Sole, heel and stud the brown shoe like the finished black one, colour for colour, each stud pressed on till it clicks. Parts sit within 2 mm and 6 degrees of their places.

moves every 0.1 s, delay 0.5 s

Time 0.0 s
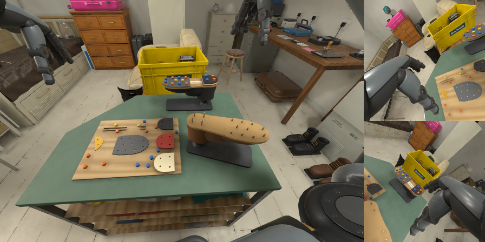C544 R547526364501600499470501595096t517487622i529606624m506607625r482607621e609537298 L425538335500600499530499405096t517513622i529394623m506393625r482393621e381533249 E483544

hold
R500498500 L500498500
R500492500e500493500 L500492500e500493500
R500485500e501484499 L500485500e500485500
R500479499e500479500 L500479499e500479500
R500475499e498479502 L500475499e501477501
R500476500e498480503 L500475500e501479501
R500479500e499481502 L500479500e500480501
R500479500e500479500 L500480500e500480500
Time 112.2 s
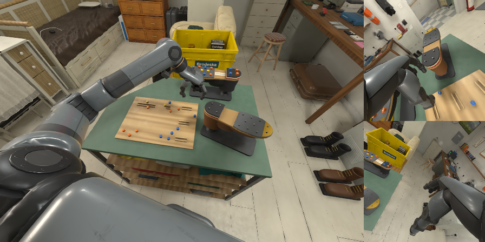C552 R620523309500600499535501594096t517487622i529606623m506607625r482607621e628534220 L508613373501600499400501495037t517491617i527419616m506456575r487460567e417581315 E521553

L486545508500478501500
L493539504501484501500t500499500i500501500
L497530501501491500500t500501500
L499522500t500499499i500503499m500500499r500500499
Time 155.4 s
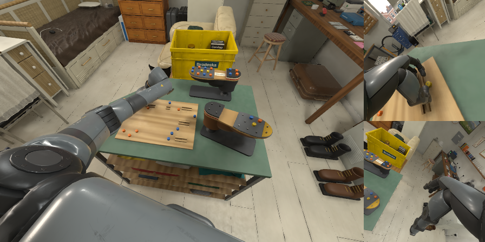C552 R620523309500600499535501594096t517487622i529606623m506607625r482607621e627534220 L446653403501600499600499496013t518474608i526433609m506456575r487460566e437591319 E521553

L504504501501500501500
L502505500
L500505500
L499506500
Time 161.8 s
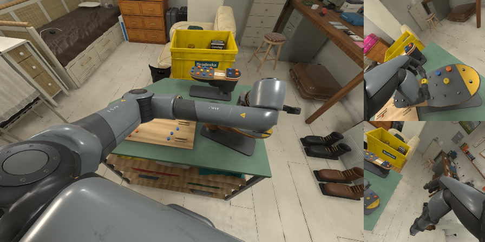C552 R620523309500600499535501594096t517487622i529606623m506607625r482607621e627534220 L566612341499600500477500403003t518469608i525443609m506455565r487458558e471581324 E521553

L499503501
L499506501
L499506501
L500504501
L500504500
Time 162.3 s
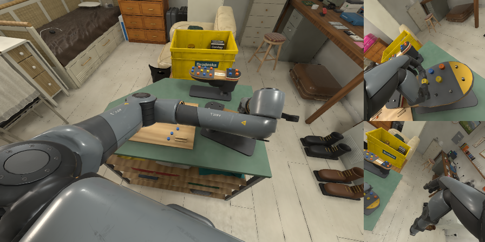C552 R620523309500600499535501594096t517487622i529606623m506607625r482607621e627534220 L567616341500600500477500403003t518469608i525443609m506455565r487458558e471582324 E521553

L500504499
L499503499
L499503500
hold
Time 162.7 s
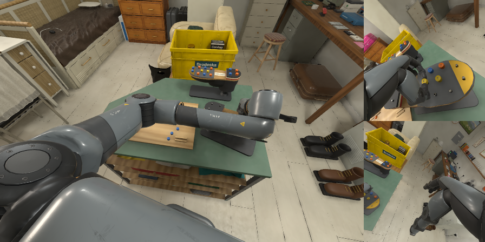C552 R620523309500600499535501594096t517487622i529606623m506607625r482607621e627534220 L566618341500600500477500403003t518469608i525443609m506455565r487458558e470583324 E521553

hold
Lt501498499i500503499
Lt500499500i500501500
Lt500501500i500499500
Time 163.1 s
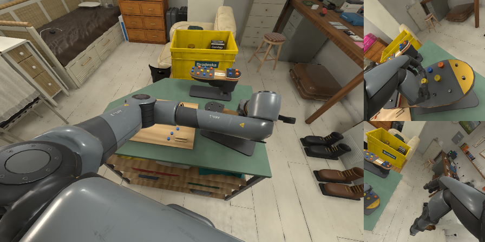C552 R620523309500600499535501594096t517487622i529606623m506607625r482607621e627534220 L566619341500600500477500403003t518469608i525442609m506455565r487458558e470583323 E521553

Lt500501500i500498500
Lt500502500i500498500
Lt500502500i500497500
Lt500503500
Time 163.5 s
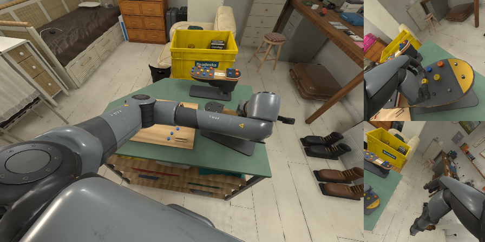C552 R620523309500600499535501594096t517487622i529606623m506607625r482607621e627534220 L566619341500600500477500403004t518469608i525443609m506455565r487458558e470584323 E521553

Lt500501500i500498500
L500499499t500499500i500498500m500501505r500501504
L500496499i500498500m500500506r500501505
L500492500m500500506r500501506
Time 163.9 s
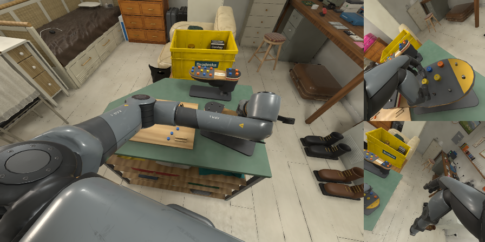C552 R620523309500600499535501594096t517487622i529606623m506607625r482607621e627534220 L566619341500600500477500403007t517471608i525441609m506455565r487458558e470584323 E521553

L501491499m500500505r500501505
L502492498m500500504
hold
Lm500500502
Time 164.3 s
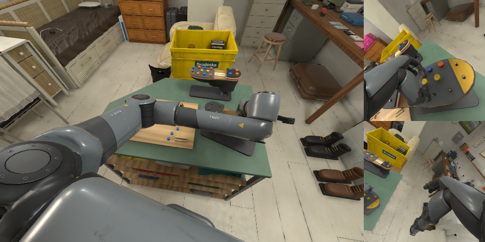C552 R620523309500600499535501594096t517487622i529606623m506607625r482607621e627534220 L566619341500600500477500403009t517472608i525438609m506456567r487459560e470583323 E521553

hold
hold
Lt500495500i500505500
L499501500
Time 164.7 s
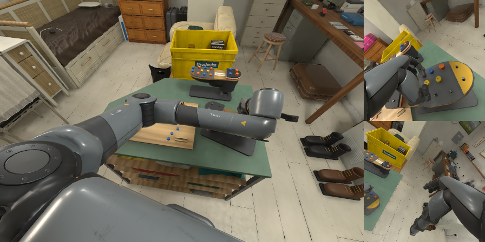C552 R620523309500600499535501594096t517487622i529606623m506607625r482607621e627534220 L567616341500600500477500403008t518471608i525437609m506456574r487460566e471582324 E521553

Li500505500
L500502500t500497500i500505500
L500502500i500505500
L499502500t500497500i500505500
L499503500t500496500i500505500
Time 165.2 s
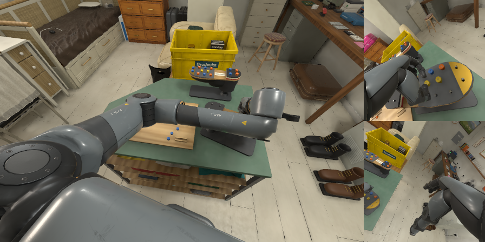C552 R620523309500600499535501594096t517487622i529606623m506607625r482607621e627534220 L567616341500600500477500403003t518468608i525440609m506456575r487460566e471583324 E521553

L500505500t500500499i500501499e499498501
L500507500t500499498i500501498m500500499
L500509501t501498498i500502498m500500497r500499498
L500510501r500500497
